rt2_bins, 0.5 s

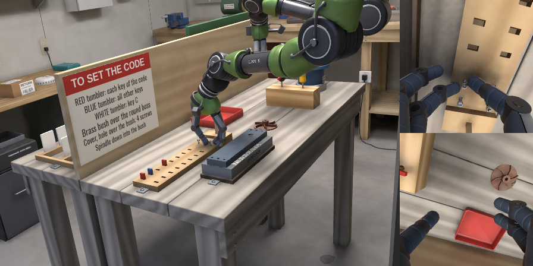R 339 -369 192, 0 0 -100, -4 100 0, 72, tips 0 -45 145, 12 44 147, -12 44 147. L 475 -45 35, 0 0 -100, 97 -24 0, 20, tips 0 11 145, 12 -38 147, -12 -15 147. Base. Camera 197 1098 490, 24 -91 -34, -97 -22 -10

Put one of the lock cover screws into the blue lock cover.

0 127 128 128 128 128 128 109 128 128 128 128 128 128 128 128 128 128 128 128 128 128 128 224 128 126 128 128 128 128 128 132 126 128 128 128
